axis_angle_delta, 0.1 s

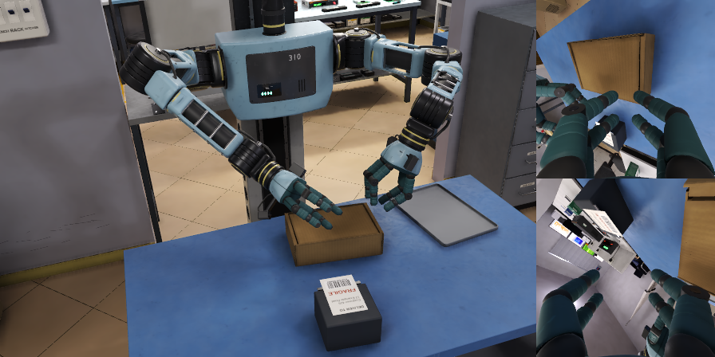R 630 -46 875, 76 56 -33, -63 50 -60, 66, tips 19 -42 131, 19 41 131, -19 41 131, -19 -41 131. L 581 93 857, 6 -51 -86, 15 86 -49, 19, tips 19 18 131, 19 -17 132, -19 -17 131, -19 17 131. Base. Camera 1437 -310 1461, -85 16 -50, 22 97 -7

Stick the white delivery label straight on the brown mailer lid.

right position: 2.0 -0.5 0.5; rotation: -0.75 -0.51 -0.42 19.0; gripper: 6.6; index: 0.0 0.0 0.0; middle: 0.0 0.0 0.0; ring: 0.0 0.0 0.0
left position: 0.2 0.1 0.0; rotation: -0.21 0.33 0.92 0.8; thumb: 0.0 0.0 0.0; index: 0.0 0.0 0.0; middle: 0.0 -0.1 0.0; ring: 0.0 0.1 0.0
base: 0.0 0.0 0.0
